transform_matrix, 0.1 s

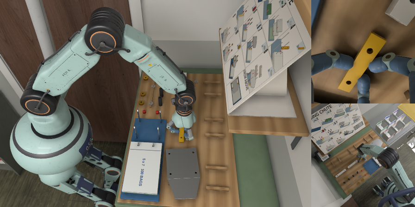R 477 46 9, 0 0 -100, 100 0 0, 22, tips 0 -23 132, 14 9 131, -15 10 131. Base. Camera 482 -574 932, -12 64 -76, 99 11 -6
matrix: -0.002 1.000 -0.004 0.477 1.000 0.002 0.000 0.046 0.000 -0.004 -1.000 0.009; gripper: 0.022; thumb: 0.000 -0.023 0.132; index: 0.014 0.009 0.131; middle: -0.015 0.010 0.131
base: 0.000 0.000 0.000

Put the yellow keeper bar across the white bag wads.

matrix: 0.012 1.000 0.004 0.476 1.000 -0.012 0.001 0.046 0.001 0.004 -1.000 0.044; gripper: 0.008; thumb: 0.000 -0.020 0.131; index: 0.012 0.007 0.130; middle: -0.013 0.008 0.130
